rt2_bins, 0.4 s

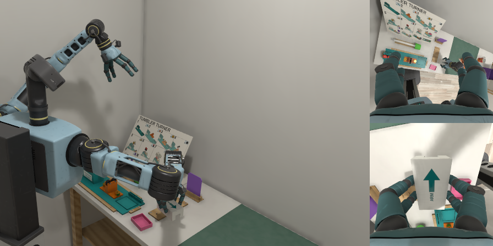R 341 -401 875, 0 0 -100, -91 42 0, 53, tips 19 -34 130, 19 35 131, -19 35 131, -19 -34 131. L 454 -69 1368, 35 -35 -87, -7 -93 35, 112, tips 19 66 131, 19 -66 131, -19 -66 131, -19 66 131. Base. Camera -724 -929 1697, 85 39 -35, 44 -90 7

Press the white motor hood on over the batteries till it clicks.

0 143 200 143 128 127 134 169 128 128 128 128 128 128 128 128 128 128 128 128 128 128 128 128 128 128 0 128 128 128 128 128 128 128 128 128 128 128 128 128 128 128
